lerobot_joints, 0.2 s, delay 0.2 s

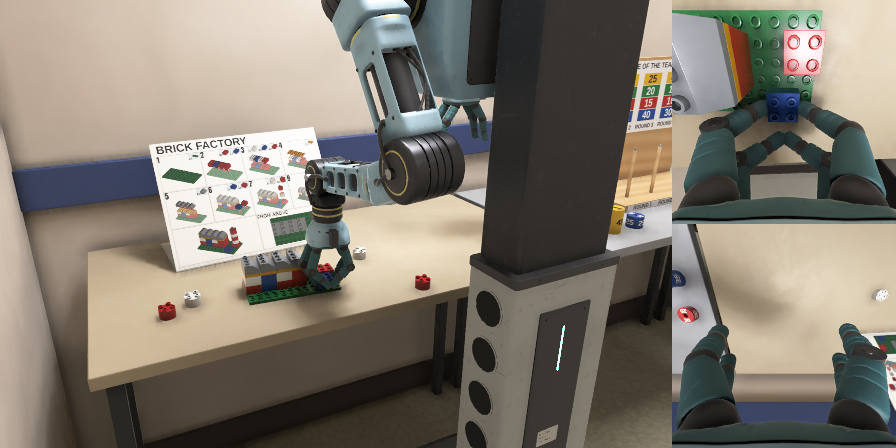R joints 42 54 -56 127 -115 100 153, 366 -187 257, 0 0 -100, 0 100 0, 112, tips 19 -66 131, 19 66 131, -19 66 131, -19 -66 131. L joints -38 -4 1 118 -4 -81 81, 219 233 28, -1 2 -100, -11 -99 -2, 25, tips 19 19 130, 19 -22 131, -19 -5 125, -19 6 126. Torso joints 813. Base. Camera -667 616 510, 85 -39 -35, -42 -91 -2
{"right_j1.pos": 42.1, "right_j2.pos": 53.5, "right_j3.pos": -55.7, "right_j4.pos": 126.7, "right_j5.pos": -115.3, "right_j6.pos": 99.7, "right_j7.pos": 152.5, "right_grip.pos": 100, "right_thumb_x.pos": 18.6, "right_thumb_y.pos": -65.8, "right_thumb_z.pos": 131.2, "right_index_x.pos": 18.6, "right_index_y.pos": 65.7, "right_index_z.pos": 131.2, "right_middle_x.pos": -18.6, "right_middle_y.pos": 65.7, "right_middle_z.pos": 131.2, "right_ring_x.pos": -18.6, "right_ring_y.pos": -65.7, "right_ring_z.pos": 131.2, "left_j1.pos": -37.8, "left_j2.pos": -4.2, "left_j3.pos": 0.8, "left_j4.pos": 118.1, "left_j5.pos": -4.1, "left_j6.pos": -80.6, "left_j7.pos": 81.0, "left_grip.pos": 22, "left_thumb_x.pos": 18.6, "left_thumb_y.pos": 19.3, "left_thumb_z.pos": 130.3, "left_index_x.pos": 18.6, "left_index_y.pos": -21.6, "left_index_z.pos": 130.9, "left_middle_x.pos": -18.6, "left_middle_y.pos": -4.8, "left_middle_z.pos": 125.2, "left_ring_x.pos": -18.6, "left_ring_y.pos": 5.7, "left_ring_z.pos": 125.6, "t1.pos": 813.1, "forward.pos": 0.0, "left.pos": 0.0, "turn_left.pos": 0.0}

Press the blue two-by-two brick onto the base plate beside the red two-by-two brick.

{"right_j1.pos": 42.2, "right_j2.pos": 53.2, "right_j3.pos": -55.7, "right_j4.pos": 126.4, "right_j5.pos": -115.3, "right_j6.pos": 99.9, "right_j7.pos": 152.5, "right_grip.pos": 100, "right_thumb_x.pos": 18.6, "right_thumb_y.pos": -65.8, "right_thumb_z.pos": 131.2, "right_index_x.pos": 18.6, "right_index_y.pos": 65.7, "right_index_z.pos": 131.2, "right_middle_x.pos": -18.6, "right_middle_y.pos": 65.7, "right_middle_z.pos": 131.2, "right_ring_x.pos": -18.6, "right_ring_y.pos": -65.7, "right_ring_z.pos": 131.2, "left_j1.pos": -36.8, "left_j2.pos": -4.0, "left_j3.pos": 1.1, "left_j4.pos": 115.2, "left_j5.pos": -3.9, "left_j6.pos": -78.8, "left_j7.pos": 81.0, "left_grip.pos": 9, "left_thumb_x.pos": 18.7, "left_thumb_y.pos": -4.2, "left_thumb_z.pos": 120.0, "left_index_x.pos": 18.6, "left_index_y.pos": 14.8, "left_index_z.pos": 111.5, "left_middle_x.pos": -18.6, "left_middle_y.pos": 11.5, "left_middle_z.pos": 115.1, "left_ring_x.pos": -18.6, "left_ring_y.pos": -10.9, "left_ring_z.pos": 115.4, "t1.pos": 812.4, "forward.pos": 0.0, "left.pos": -0.1, "turn_left.pos": 0.0}
